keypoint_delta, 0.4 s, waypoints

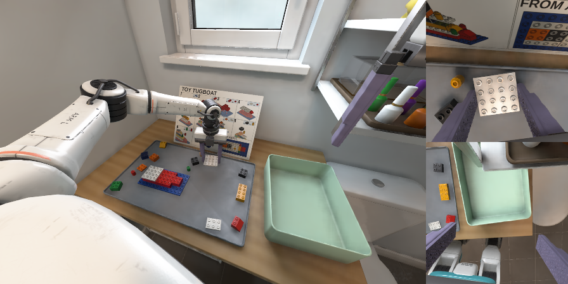R 281 156 161, 0 100 0, 85 0 -52, 128. L -8 497 463, 0 100 0, 99 0 -13, 63. Base. Head 31 40. Camera 514, 0 64 77, 100 0 0

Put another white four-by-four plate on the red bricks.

L482426489490501508513501494
